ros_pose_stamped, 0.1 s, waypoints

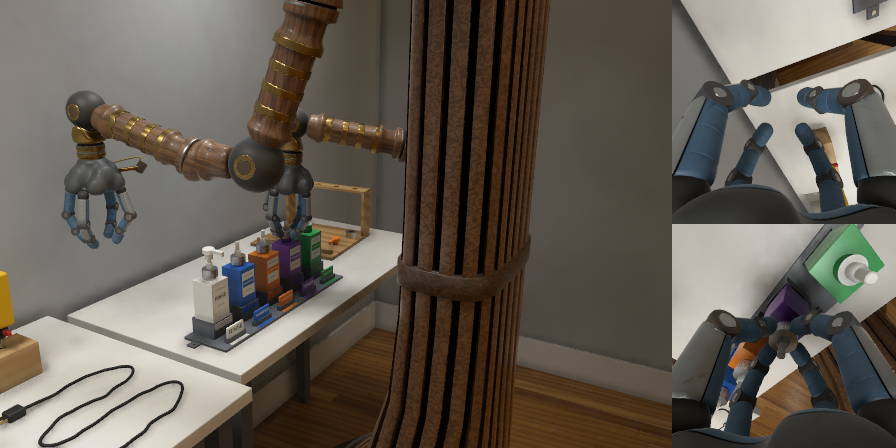R 395 -46 173, 6 4 -100, -99 8 -6, 29, tips 0 -25 178, 25 0 178, 0 24 179, -25 0 178. L 614 364 235, 0 -1 -100, -91 -43 0, 50, tips 0 35 178, 34 0 179, 0 -35 179, -35 0 179. Base. Camera -548 1271 698, 49 -82 -30, -86 -52 0
right_pose: {position: {x: 0.3953, y: -0.0463, z: 0.1733}, orientation: {x: -0.677, y: 0.735, z: -0.006, w: 0.038}}
right_gripper: {position: 0.0294}
right_thumb: {thumb_x: 0.0000, thumb_y: -0.0252, thumb_z: 0.1785}
right_index: {index_x: 0.0246, index_y: -0.0004, index_z: 0.1783}
right_middle: {middle_x: -0.0001, middle_y: 0.0238, middle_z: 0.1785}
right_ring: {ring_x: -0.0245, ring_y: 0.0001, ring_z: 0.1784}
left_pose: {position: {x: 0.6140, y: 0.3635, z: 0.2346}, orientation: {x: 0.844, y: -0.536, z: 0.002, w: 0.002}}
left_gripper: {position: 0.0499}
left_thumb: {thumb_x: 0.0000, thumb_y: 0.0350, thumb_z: 0.1785}
left_index: {index_x: 0.0345, index_y: 0.0000, index_z: 0.1786}
left_middle: {middle_x: 0.0000, middle_y: -0.0345, middle_z: 0.1787}
left_ring: {ring_x: -0.0346, ring_y: 0.0001, ring_z: 0.1786}
base: {forward: 0.0000, left: 0.0000, turn_left: 0.000}

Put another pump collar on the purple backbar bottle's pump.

right_pose: {position: {x: 0.3952, y: -0.0467, z: 0.1722}, orientation: {x: -0.614, y: 0.789, z: -0.009, w: 0.036}}
right_gripper: {position: 0.0146}
right_thumb: {thumb_x: 0.0000, thumb_y: -0.0151, thumb_z: 0.1737}
right_index: {index_x: 0.0106, index_y: -0.0004, index_z: 0.1707}
right_middle: {middle_x: -0.0016, middle_y: 0.0090, middle_z: 0.1716}
right_ring: {ring_x: -0.0112, ring_y: -0.0016, ring_z: 0.1722}
left_pose: {position: {x: 0.6147, y: 0.3630, z: 0.2344}, orientation: {x: 0.846, y: -0.533, z: 0.001, w: 0.002}}
left_gripper: {position: 0.0507}
left_index: {index_x: 0.0346, index_y: 0.0000, index_z: 0.1784}
left_middle: {middle_x: 0.0000, middle_y: -0.0347, middle_z: 0.1784}
left_ring: {ring_x: -0.0347, ring_y: 0.0000, ring_z: 0.1784}
base: {forward: 0.0002, left: 0.0003, turn_left: 0.000}
